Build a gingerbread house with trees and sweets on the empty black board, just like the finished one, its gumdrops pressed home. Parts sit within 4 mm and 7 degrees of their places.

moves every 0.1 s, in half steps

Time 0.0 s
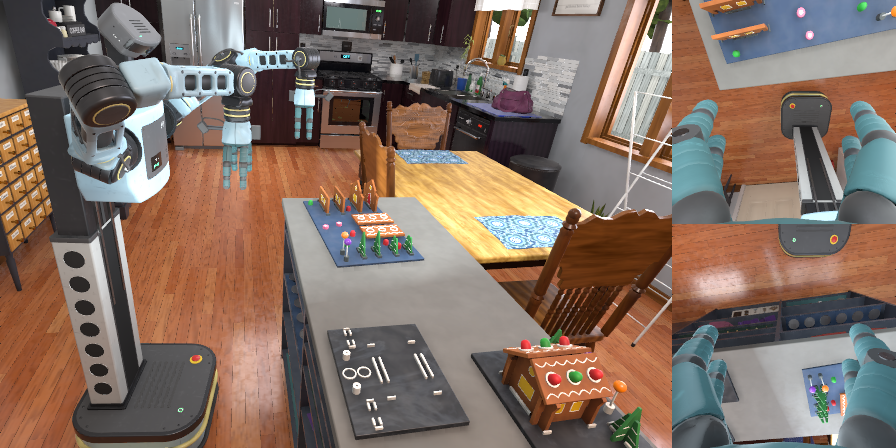C526 R449583490500600500493500600112t519434631i519566631m481566631r481434631e404529428 L483576589500600500507500400112t519566631i519434631m481434631r481566631e415535623

R497500501 L497498501t500499500i500501500m500501500r500499500
R497506492500504500500 L497498501500506500500t500488500i500512500m500512500r500488500
R494518480500508500500 L497498501500514500500
R488534462500514500500 L498500499500524500500t500489500i500511500m500511500r500489500
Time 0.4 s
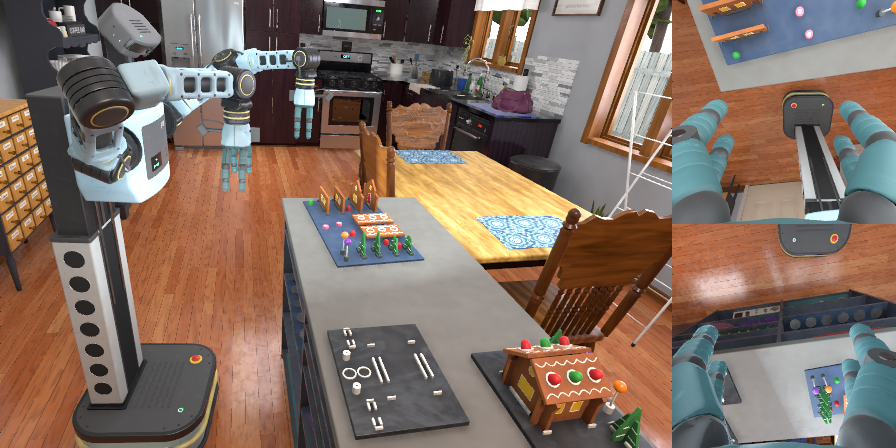C526 R449585489500600500496500600112t519434631i519566631m481566631r481434631e403529427 L483576589500600500502500400095t519555631i519444631m481444631r481556631e416535623

R482548446500522500500 L496500498500534500500t500489500i500511500m500511500r500489500
R479562432500528500500 L496500498500542500500t500489500i500511500m500511500r500489500
R477570422500532500500 L496500498500546500500t500489500i500511500m500511500r500489500
R478572421500532500500e466582437 L498498499500548500500t500489500i500511500m500511500r500489500
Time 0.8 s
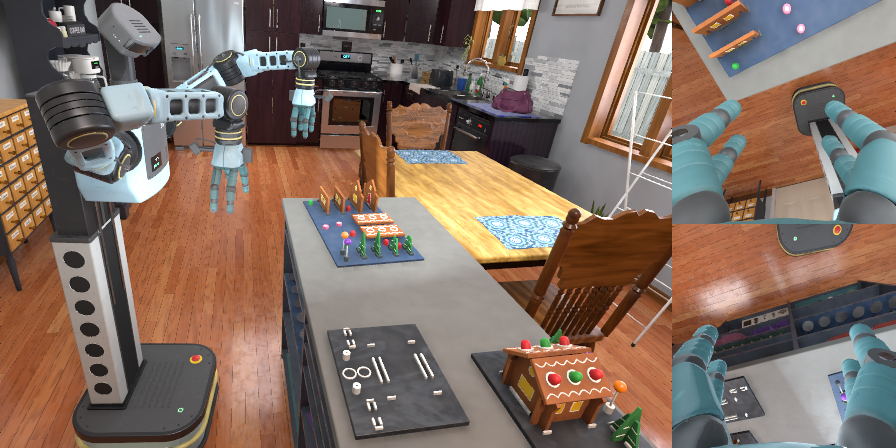C526 R446595477500600501512499599112t519434631i519566631m481566631r481434631e398537419 L483576588500600500479500402070t519542631i519456631m481456631r481544631e416536624

R478570425498530499500 L497498501500548500500t500489500i500511500m500511500r500489500
R480560437498526499500 L497500501500546500500t500489500i500511500m500511500r500489500
R483550449497520501500 L497500501500540500500t500488500i500512500m500512500r500489500
R485536463497516501500 L497500501500532500500t500495500i500512500m500512500r500488500
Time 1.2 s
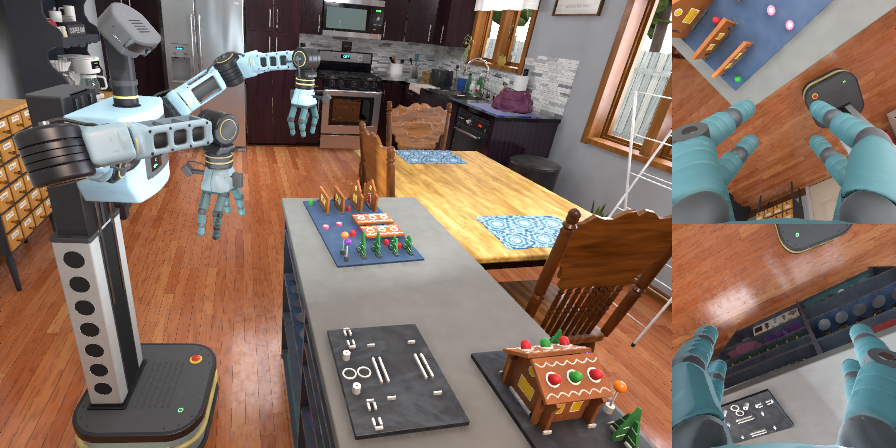C526 R443605467500600501525499597112t519434631i519566631m481566631r481434631e393551410 L483576588500600500455500411043t519528632i519469632m481469632r481532632e417537624

R490526474497512501500 L498500504500522500500t500494500i500505500m500505500r500495500
R492516483 Li500505499m500505499r500494499
L497498501498506499500t500495499i500506499m500506499r500495499
L497498501t500492498i500512497m500512497r500489497
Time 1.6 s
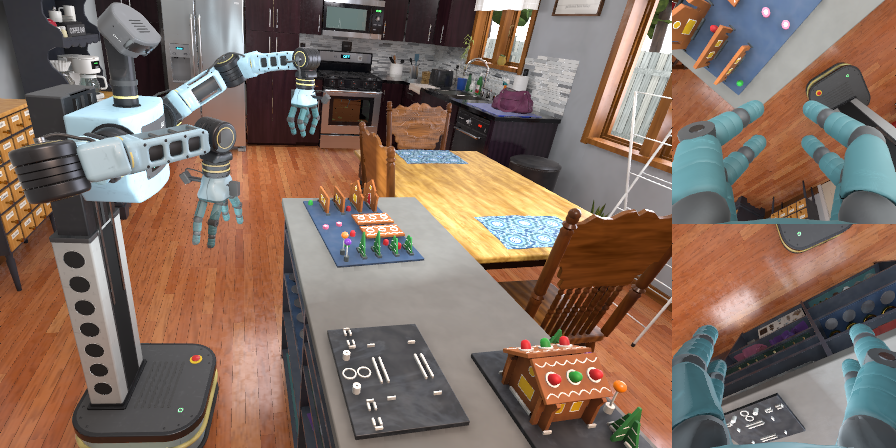C526 R443608464500600500529500596112t519434631i519566631m481566631r481434631e391558408 L483576588500600500449500414031t519523631i519476631m481476631r481524631e417537624

Lt500500499i500501500m500501500r500499500
Lt500502501
Lt500504501
hold
hold
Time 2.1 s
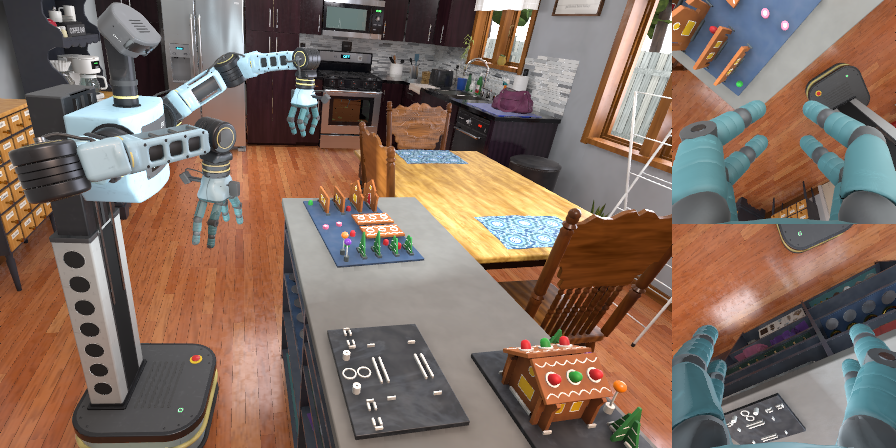C526 R442608464500600500529500596112t519434631i519566631m481566631r481434631e391557408 L483576588500600500448500414032t519524631i519476631m481476631r481524631e417537624

R496498500 L495498502
hold
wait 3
R498498499 L497498501
R498488499e500492500 L497490501e500486496
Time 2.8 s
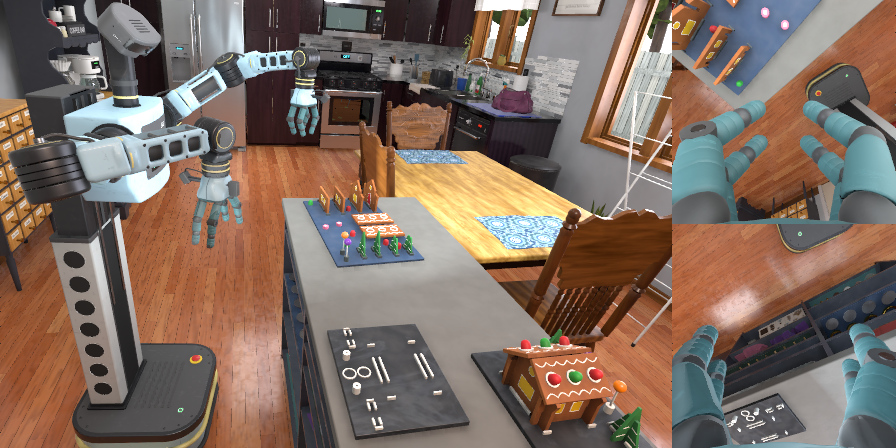C526 R442608464500600500529500596112t519434631i519566631m481566631r481434631e391558408 L483576589500600500448500414032t519524631i519476631m481476631r481524631e417537625

R497472501e500476500 L497472501e500470496
R497454501e500456500 L497454501e500454496
R496438500e499442502 L495438502e502446494
R497436501e499440502 L495436502e502444494
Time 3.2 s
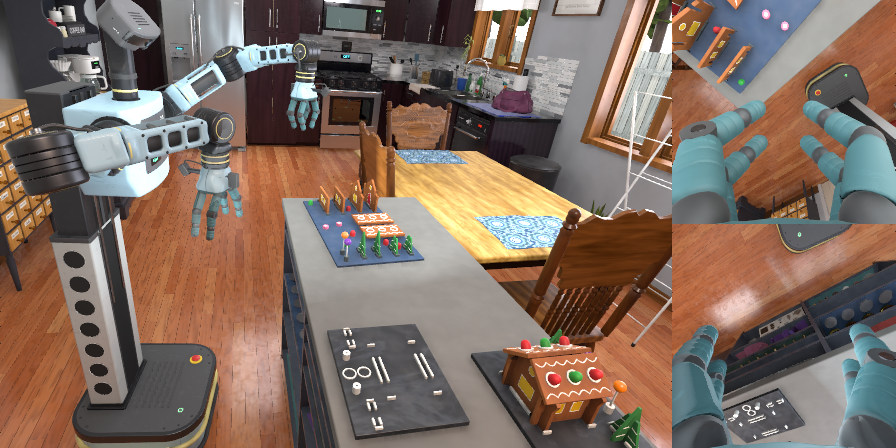C526 R442601464500600500529500596112t519434631i519566631m481566631r481434631e391553408 L483570589500600500448500414032t519524631i519476631m481476631r481524631e416531624

R497442501e502442501 L497442501e502448496
R497444501e502444501 L497446501e503448497
R497446501e500444500 L497448501e503448499
R497448501e500444500 L497448501e503448499
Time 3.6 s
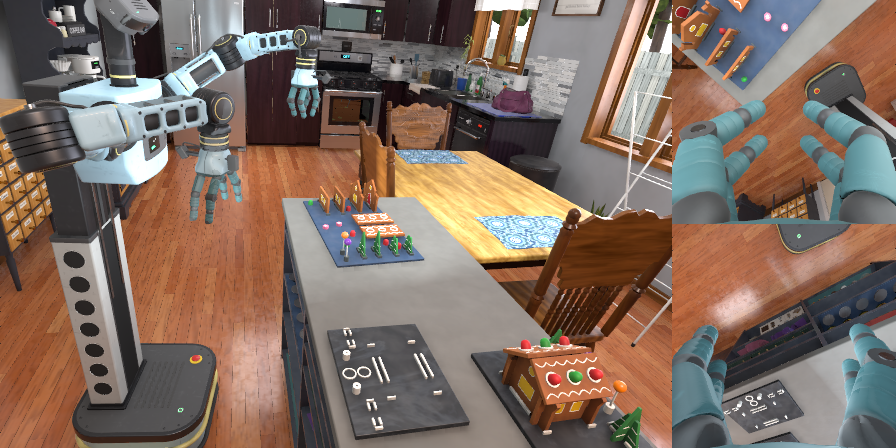C526 R442592464500600500529500596112t519434631i519566631m481566631r481434631e391544408 L483560589500600500448500414032t519524631i519476631m481476631r481524631e416522624

R497458501e500448500 L497458501e502450501
Re500464500 L497474501e504466502
hold
hold
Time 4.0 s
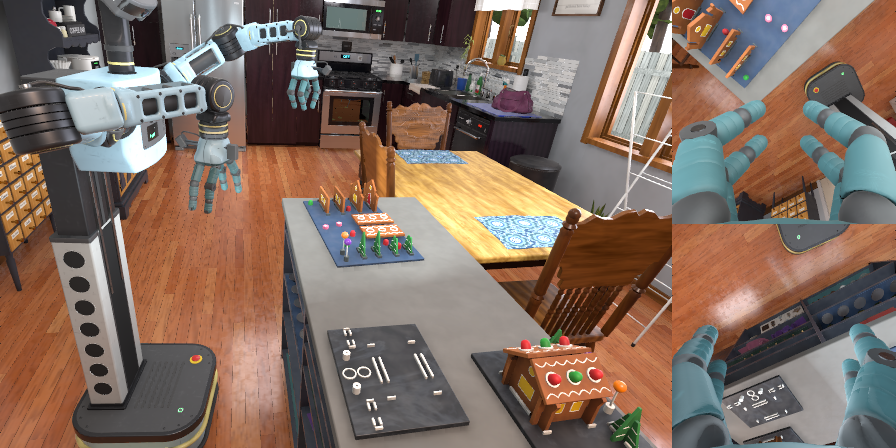C526 R442587464500600500529500596112t519434631i519566631m481566631r481434631e391537408 L482555589500600500448500414032t519524631i519476631m481476631r481524631e416516624

hold
hold
hold
hold
B505494496
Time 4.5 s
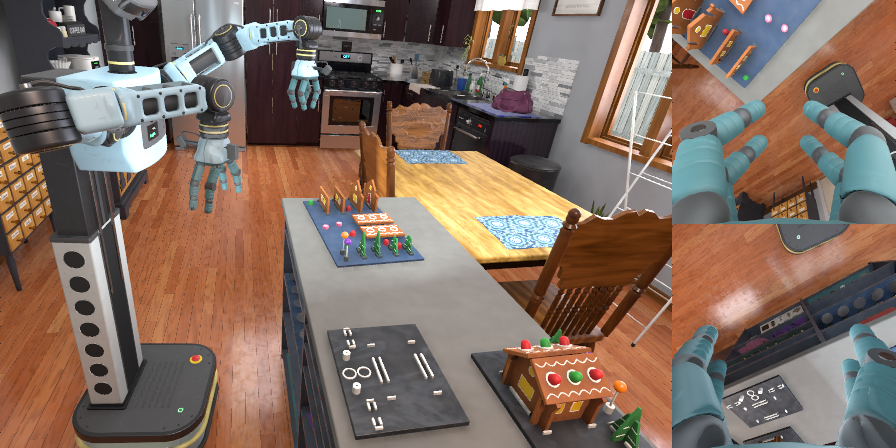C526 R442587464500600500529500596112t519434631i519566631m481566631r481434631e391537408 L483555588500600500448500414032t519524631i519476631m481476631r481524631e416516624

R497498501 B512485489
B520474482
B527465476
B533457471
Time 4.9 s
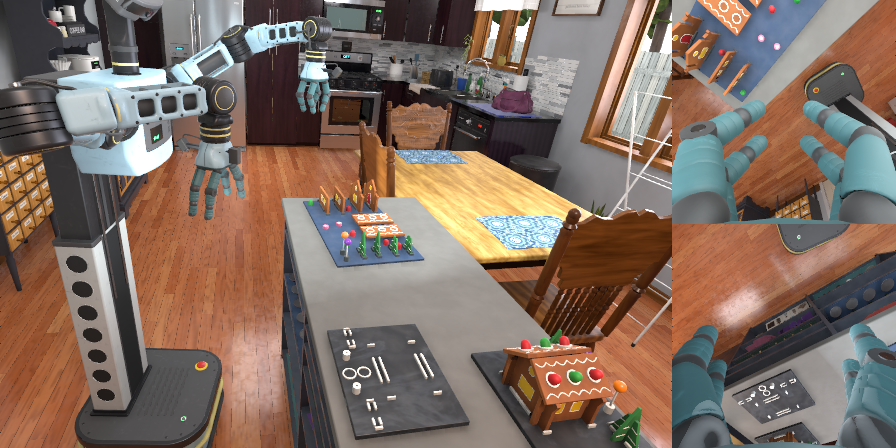C526 R447586451500600499534501594112t519434631i519566631m481566631r481434631e393537396 L493555574500600499444499417032t519524631i519476631m481476631r481524631e429516611

L501498492 B537452467
B538450465
L492496503501500498500 B537451466
B534455469
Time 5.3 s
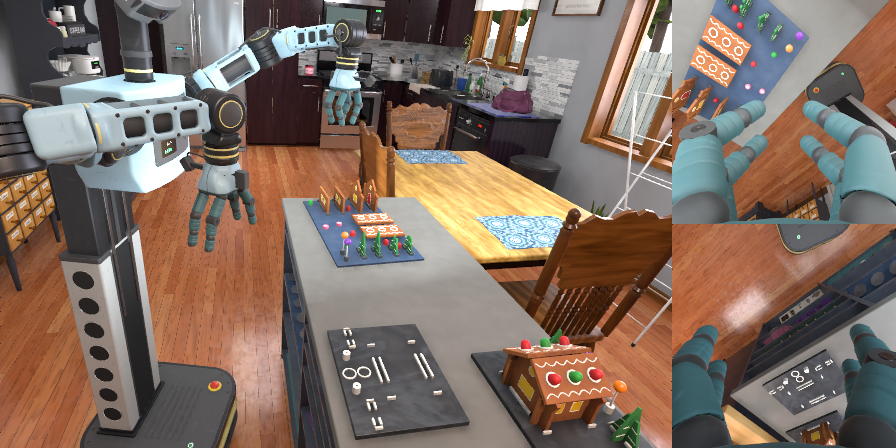C526 R456587421500600500543500590112t519434631i519566631m481566631r481434631e396537373 L515555538500600500436500423032t519524631i519476631m481476631r481524631e454516584

B530461473
B524469479
B516480486
B508491493
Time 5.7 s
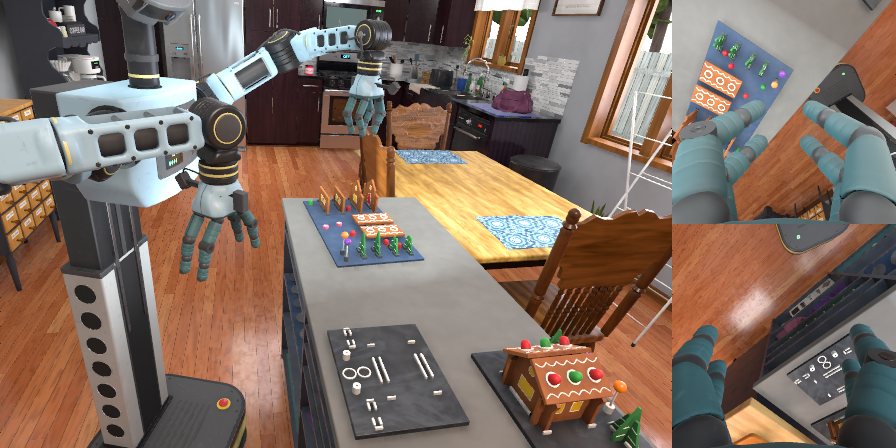C526 R460587400500600501549500587112t519434631i519566631m481566631r481434631e397537358 L526555514500600501431500427032t519524631i519476631m481476631r481524631e468516565

B506495495
B512490492
B522482485
B532474478
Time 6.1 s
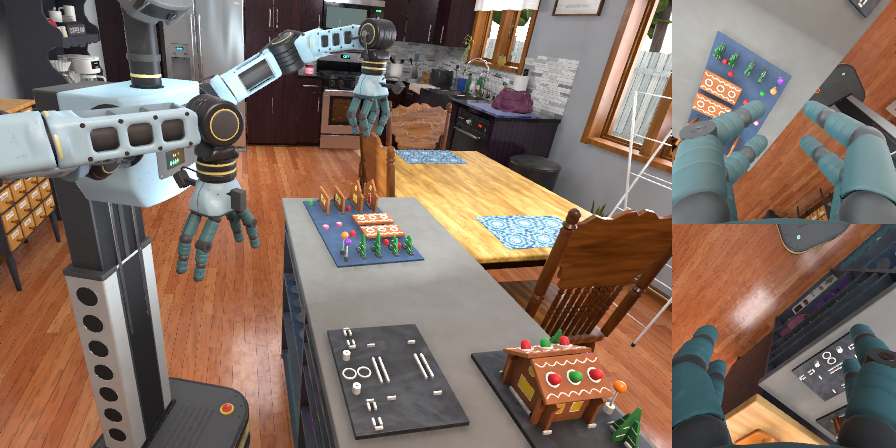C526 R460586397500600499551501586112t519434631i519566631m481566631r481434631e398537352 L529554509501600499429500429032t519524631i519476631m481476631r481524631e475516556

B540467473
B545462469
B548460467
L493496506500500500500 B548460467
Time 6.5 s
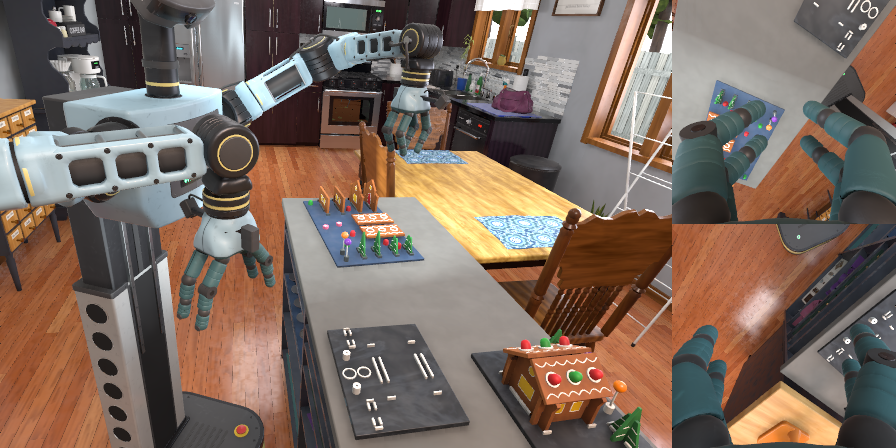C526 R470587369499600500559500581112t519434631i519566631m481566631r481434631e402537333 L549555474500600500423500436032t519524631i519476631m481476631r481524631e497516530

B546461468
B541465471
B535471476
B526478482
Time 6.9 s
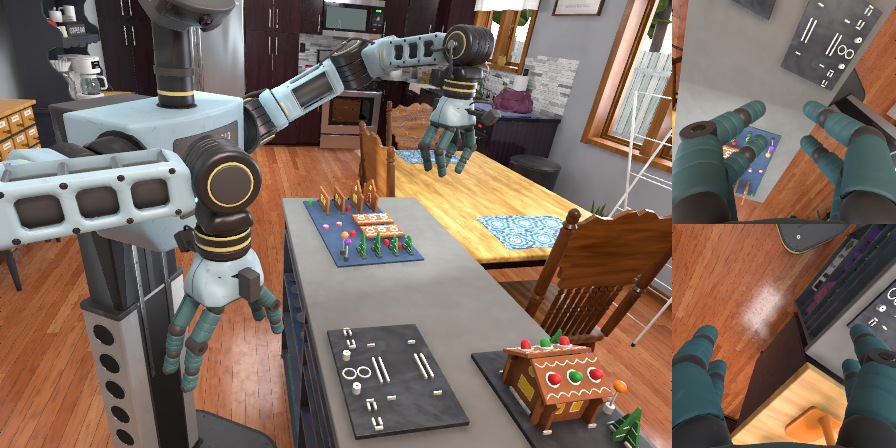C526 R474587344500600500566500575112t519434631i519566631m481566631r481434631e404538315 L562555442500600501418500443032t519524631i519476631m481476631r481524631e515516503

B516486489
L494498515 B507495495
hold
hold
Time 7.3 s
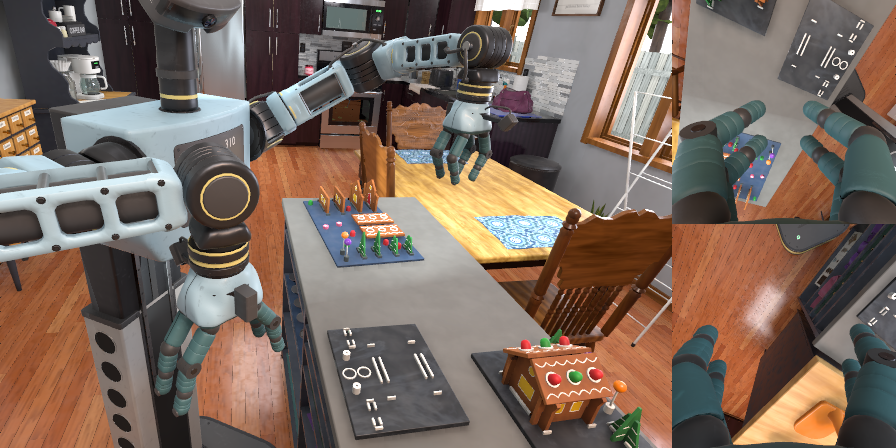C526 R475587340500600500567500574112t519434631i519566631m481566631r481434631e404537311 L564555435500600500417500445032t519524631i519476631m481476631r481524631e519516497

hold
hold
hold
hold
